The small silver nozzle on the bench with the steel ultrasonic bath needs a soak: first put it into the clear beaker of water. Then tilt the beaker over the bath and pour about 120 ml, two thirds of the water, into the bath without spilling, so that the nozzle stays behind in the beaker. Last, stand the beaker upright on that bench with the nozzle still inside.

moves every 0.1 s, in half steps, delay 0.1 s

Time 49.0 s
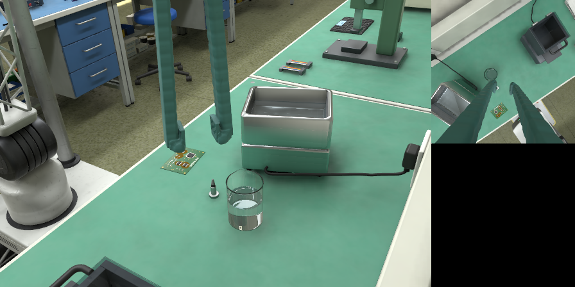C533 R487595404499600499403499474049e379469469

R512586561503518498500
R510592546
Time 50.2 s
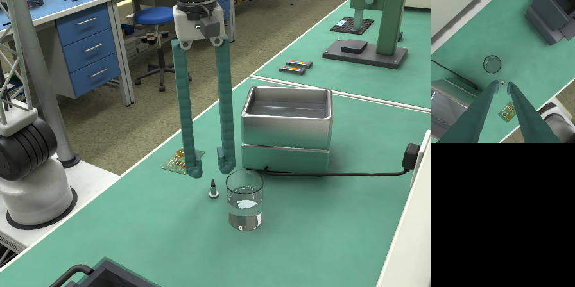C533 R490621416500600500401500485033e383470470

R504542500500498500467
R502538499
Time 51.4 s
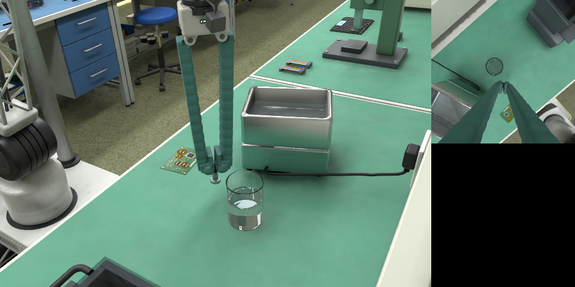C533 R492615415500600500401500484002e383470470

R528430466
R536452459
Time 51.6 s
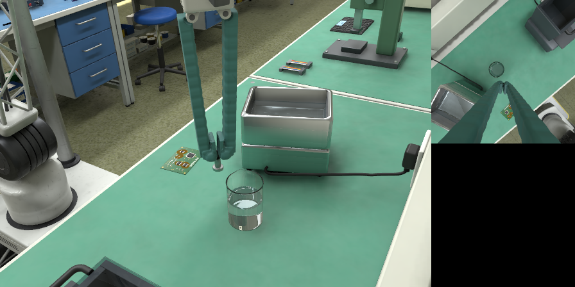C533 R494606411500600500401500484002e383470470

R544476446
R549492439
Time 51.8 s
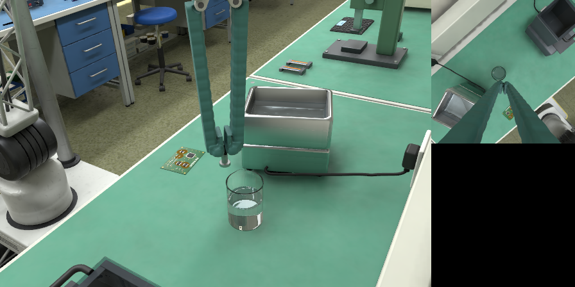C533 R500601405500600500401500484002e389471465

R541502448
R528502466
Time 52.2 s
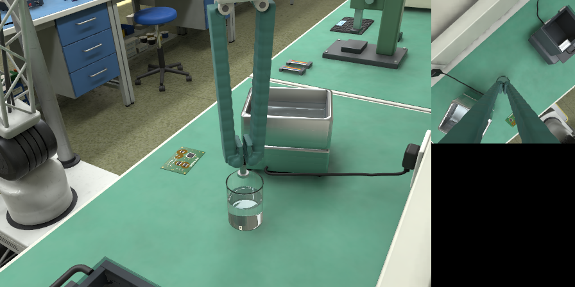C533 R506602397499600501401499484002e397474460

hold
hold
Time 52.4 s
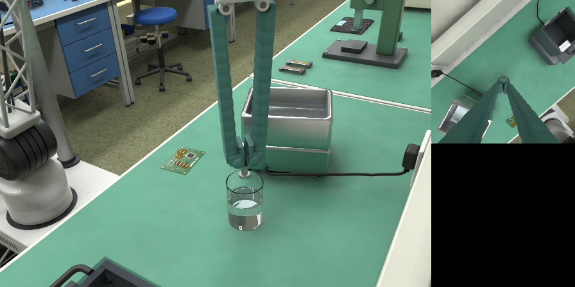C533 R506602397500600500401500484002e397474460

hold
R500510500
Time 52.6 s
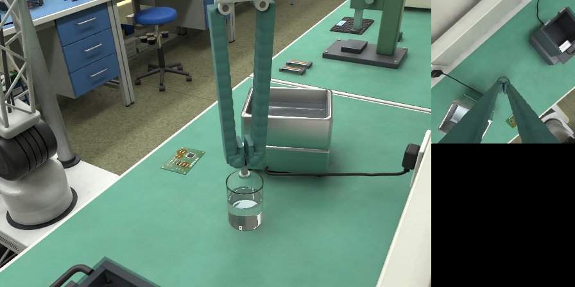C533 R506602397500600500401500484002e396474460

R500522500
R500538500
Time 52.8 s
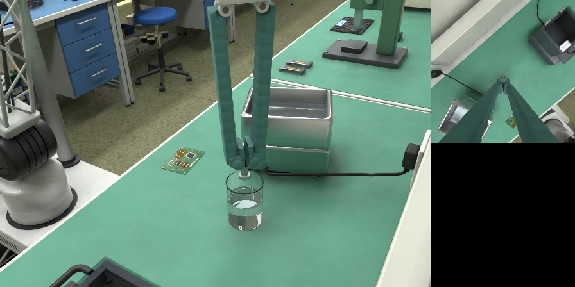C533 R506603397500600500401500484002e397474460

R500546500500500500510
R500540500499500498508
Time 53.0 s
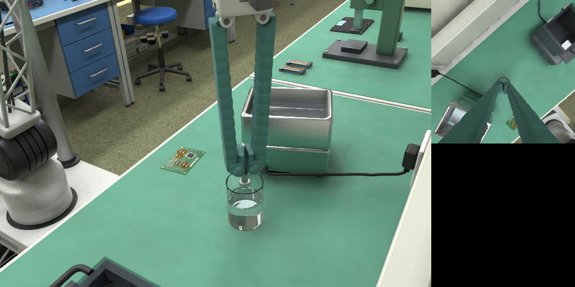C533 R506608397499600500401499484002e398474460

R500528500
R500512500
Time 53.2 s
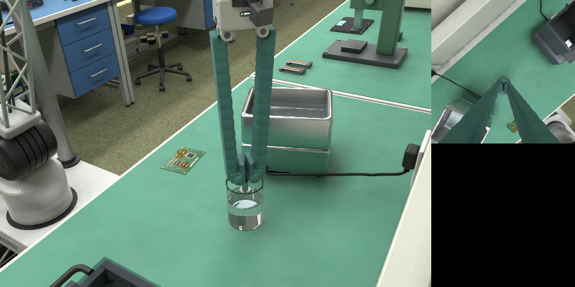C533 R506612397500600500401500484002e398474459

hold
hold
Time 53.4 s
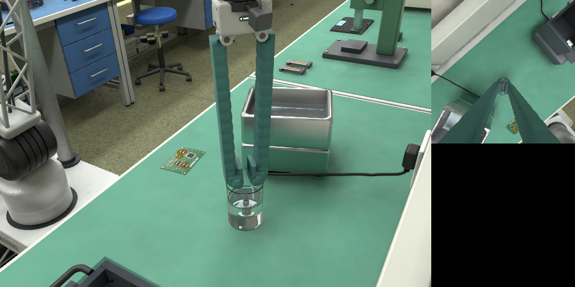C533 R506613397500600500401500484014e398474459

hold
hold
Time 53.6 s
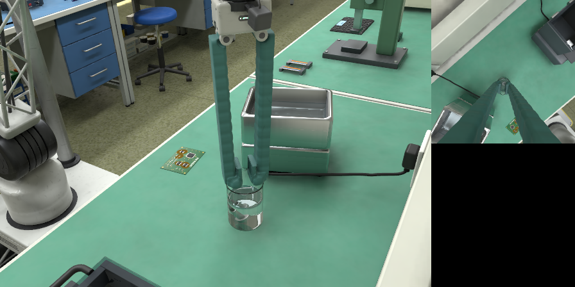C533 R506613397500600500401500484014e398474459

hold
hold
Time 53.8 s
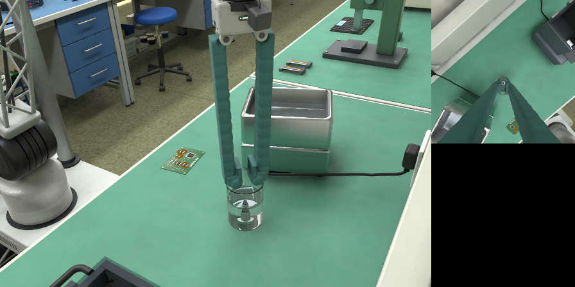C533 R506613397500600500401500484014e398474459

hold
R500486500500500500540
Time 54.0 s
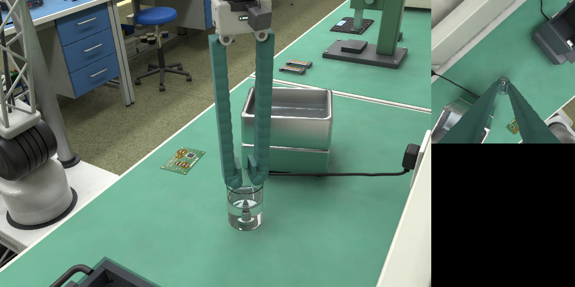C533 R506613397500600500401500484014e398474459

R500474500503500501540
R500478500506500501540
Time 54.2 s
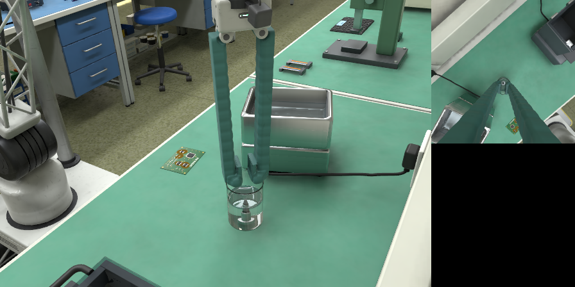C533 R506611397500600500401500484014e398474459

R500492500511498503540
R499498503522496505540
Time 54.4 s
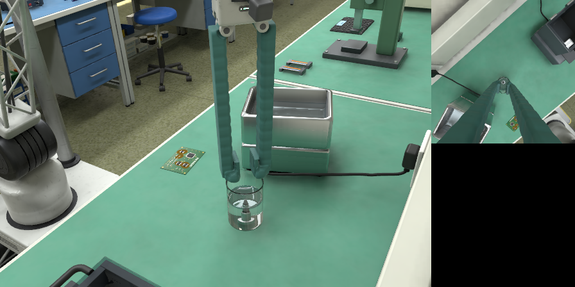C533 R506609397500600502401500483027e398474459

R499500503529494505540
R499500503533494508540
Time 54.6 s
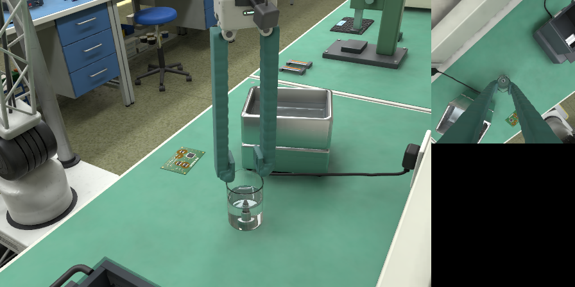C533 R506609398498599511402500482045e401476455

R499496506533494508540
R499500503528494506538
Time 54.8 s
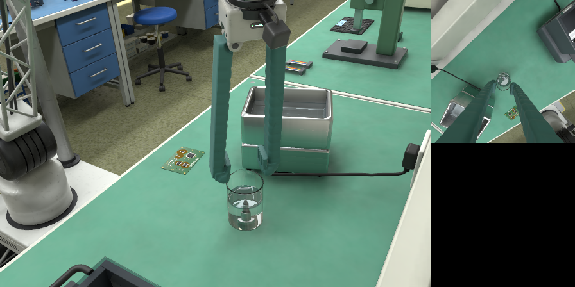C533 R506608398495597522402500480063e406478449

R499498503518496503500
R501498502508498502500
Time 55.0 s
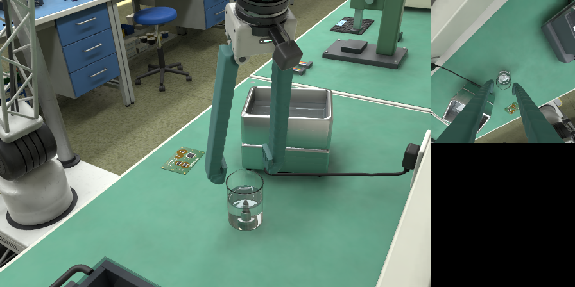C533 R506608398493595531403500477081e412482442

hold
R500502500501500502500
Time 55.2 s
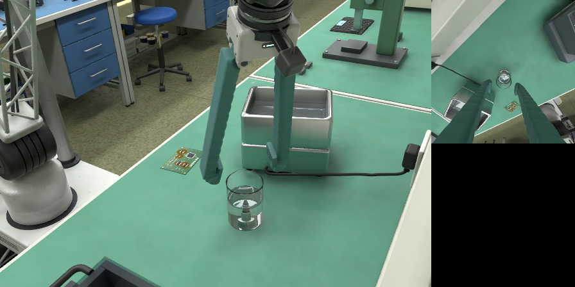C533 R506608399492594533403500477096e413483440

hold
hold
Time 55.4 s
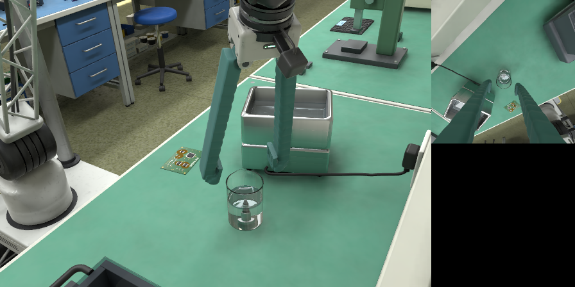C533 R506608399492594533403500477096e414483440

hold
hold
R500512500
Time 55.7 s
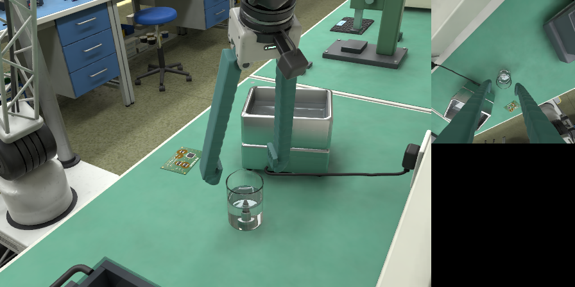C533 R506608398492594533403500477096e414483439

R500528500
R501556497
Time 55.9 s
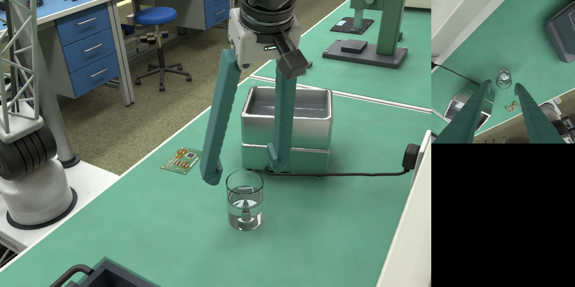C533 R506609398492594533403500477096e414483439

R499578498500500500493
R500588500
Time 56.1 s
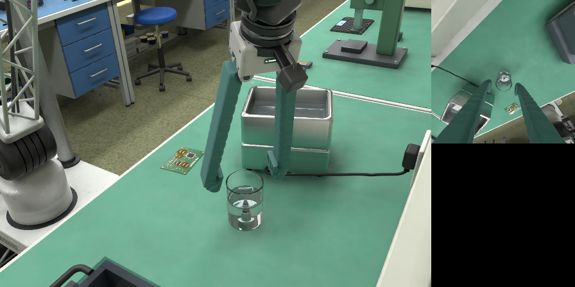C533 R506614398492594533403500477096e415484438

R500582500499500498460
R500564500499500498460
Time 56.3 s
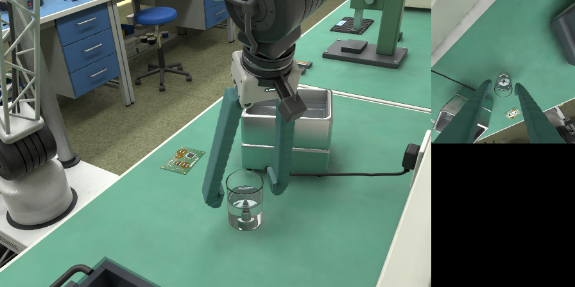C533 R506624398492594534403500477096e417485437

R500540500497500499460
R500516500497500499460
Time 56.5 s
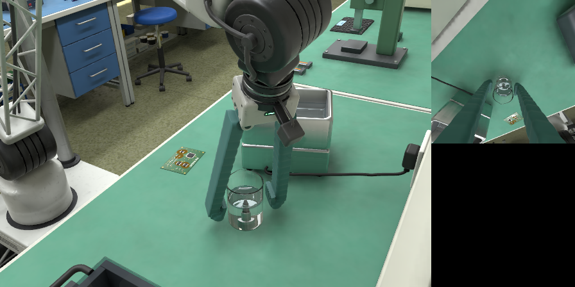C533 R506632398492594534403500477086e419486435

R500504500499500498460
R500500500500502500490
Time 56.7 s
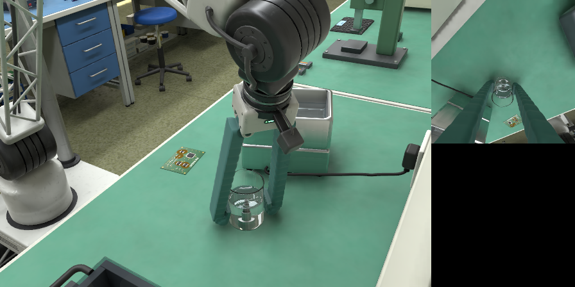C533 R506634398492594533403500477072e419487435

R500502500500500500490
R500500500500500500490
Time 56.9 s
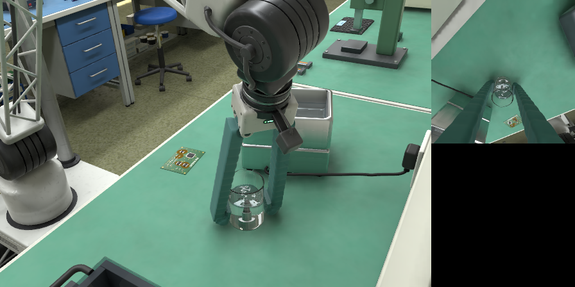C533 R506634398492594533403500477072e419487435

hold
hold
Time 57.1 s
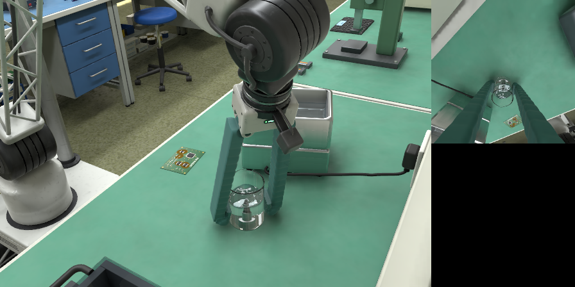C533 R506634398492594533403500477071e419487435

R498500501
hold
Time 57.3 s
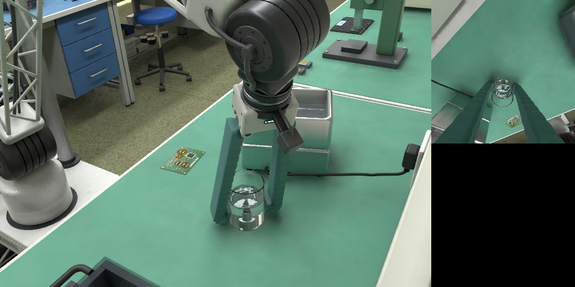C533 R506634398492594533403500477071e419487435

hold
hold
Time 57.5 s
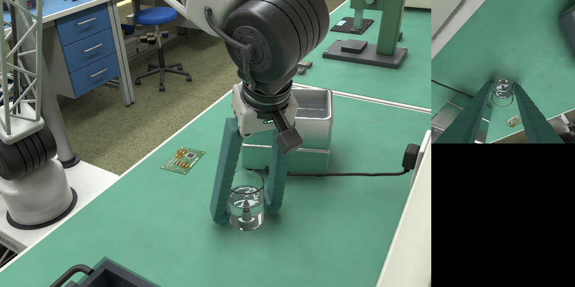C533 R506634398492594533403500477071e419487435

R500490500
R501478502
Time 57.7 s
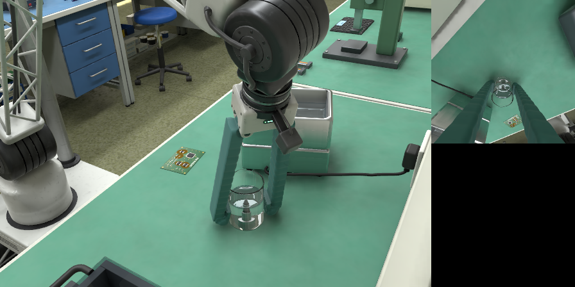C533 R506634398492594533403500477071e419487435

R503456505500496500500
R508434509500492500500
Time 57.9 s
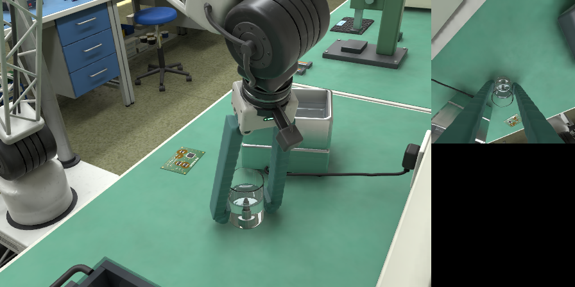C533 R506632398492594533403500477071e419486436

R515416521500486500500
R525412532499482498500
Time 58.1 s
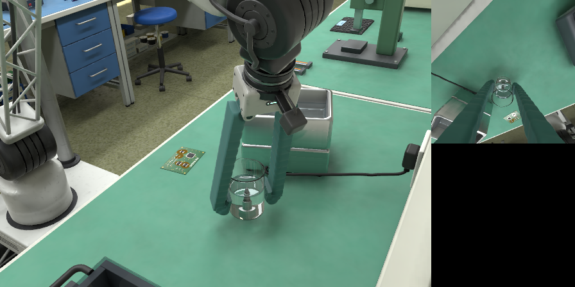C533 R507625399491594533403500475071e418485437

R532414539491480496500
R534420543481480493500
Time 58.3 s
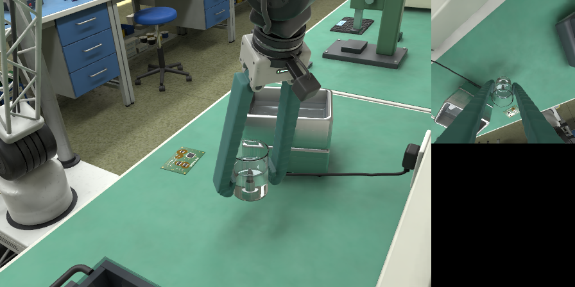C533 R510614403489595530406500467071e417484443

R536424543476480489500
R539428544474480485500
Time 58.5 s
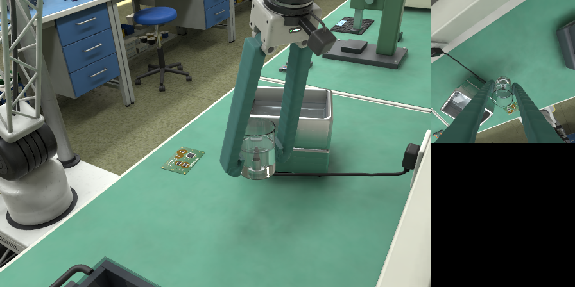C533 R513607407489596524408499461071e416482447

R541432547476480484500
R546438554476480484500
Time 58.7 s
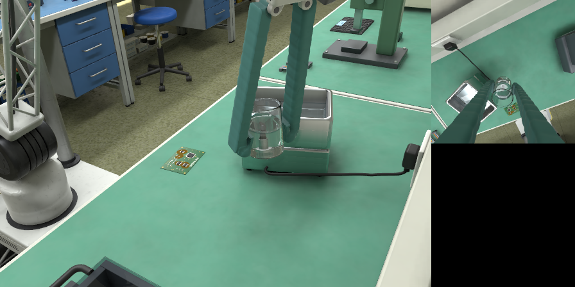C533 R517600412492599513411499454071e412479455

R550452558478482483500
R554466563477482482500
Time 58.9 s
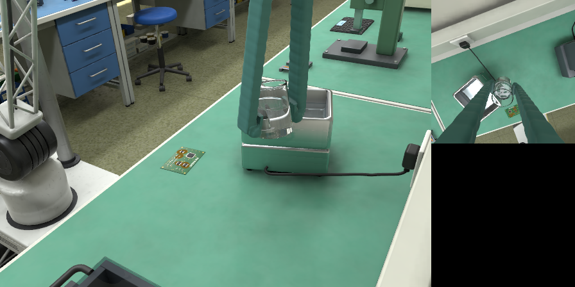C533 R522593417497600503415499448071e407476463

R556482567478480481500
R555494569480480479500
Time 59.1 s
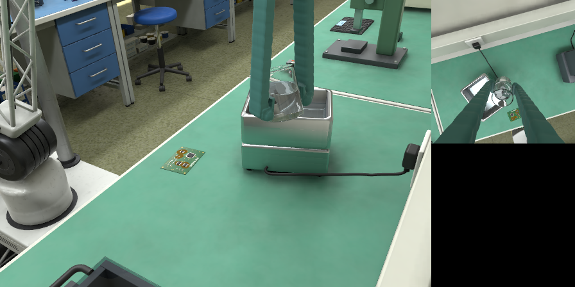C533 R528589424502600494418498442071e403474469

R552502564484482482500
R544504555488486484500
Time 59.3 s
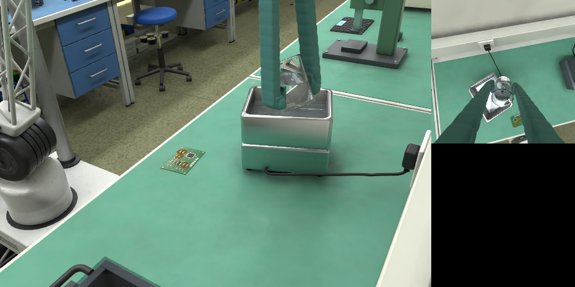C533 R534589431510598485423498437071e398473474

R531508538495492489500
R518506524
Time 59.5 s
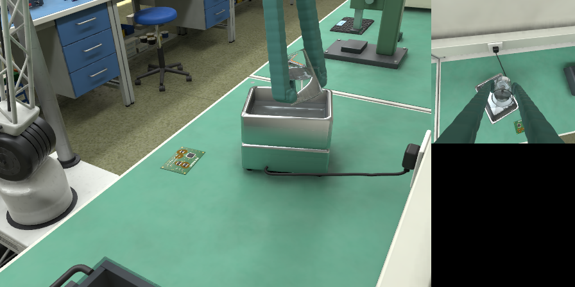C533 R539589437516597480426498433071e396472478

R508504509
R502500503500500500500
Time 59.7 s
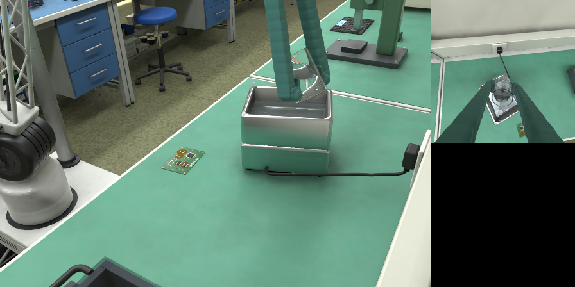C533 R541590440519596480427500432071e395472479

hold
hold
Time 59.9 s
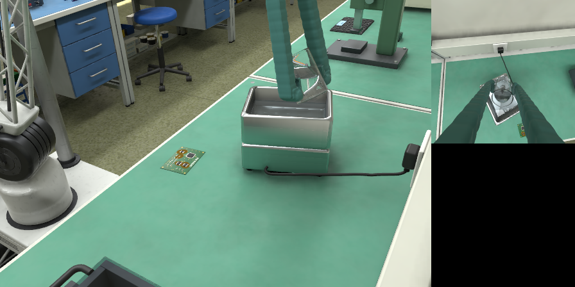C533 R541590440519596480427500432071e395472479

R499500498
hold
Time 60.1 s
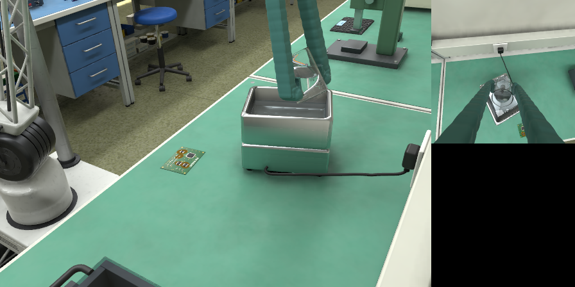C533 R541590441519596480427500432071e395472479

hold
hold
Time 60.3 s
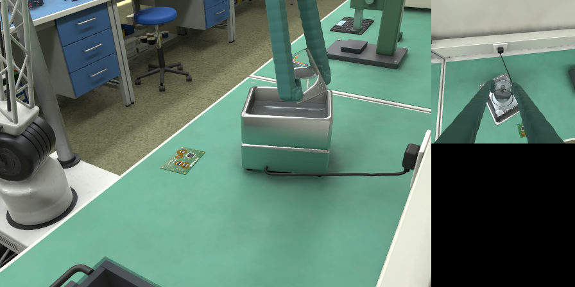C533 R541590440519596480427500432071e395472479

hold
hold
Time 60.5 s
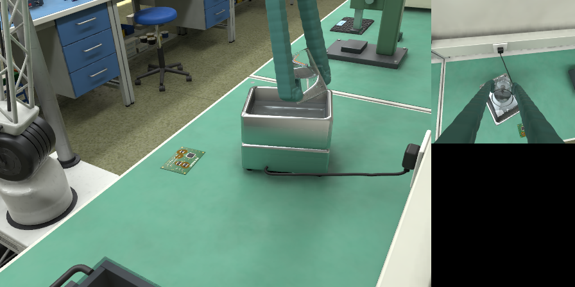C533 R541590440519596480427500432071e395472479

hold
hold
